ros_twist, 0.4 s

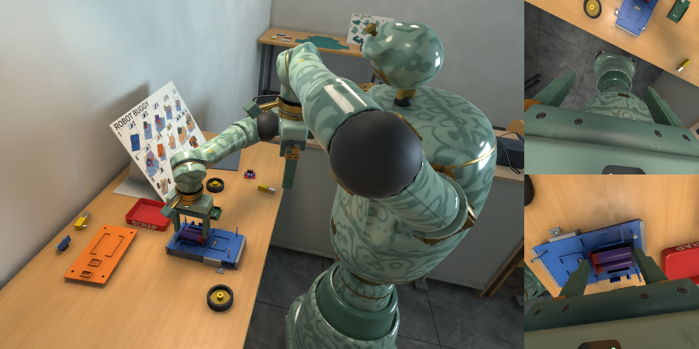R 557 43 78, 0 0 -100, 98 -21 0, 72. L 333 103 350, 0 0 -100, 0 -100 0, 110. Base. Camera 413 679 728, -4 -82 -57, -100 -1 9

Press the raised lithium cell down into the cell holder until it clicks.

right_twist: {linear: {x: -0.001, y: 0.001, z: 0.000}, angular: {x: 0.00, y: 0.00, z: 0.00}}
right_gripper: {position: 0.042}
left_twist: {linear: {x: 0.000, y: 0.000, z: 0.000}, angular: {x: 0.00, y: 0.00, z: 0.00}}
left_gripper: {position: 0.110}
cmd_vel: {linear: {x: 0.000, y: 0.000}, angular: {z: 0.000}}
